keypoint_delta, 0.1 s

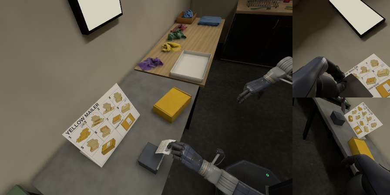R 558 644 544, 0 100 0, -99 0 -15, 96, tips 15 -12 123, 24 106 124, 7 107 125, -10 40 66, -22 39 59. L 65 620 265, -74 47 48, 39 89 -25, 0, tips 15 -46 123, 22 -55 125, 7 -54 124, -10 -43 56, -22 -42 51. Base. Camera 834, -6 72 69, 100 8 0

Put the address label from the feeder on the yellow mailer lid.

R496502503501499499501500499t500499500i500499500m500500500l500500500 L496502503503506498499498500t500472484i498518492m498517490r499500500l501500500 B542502458
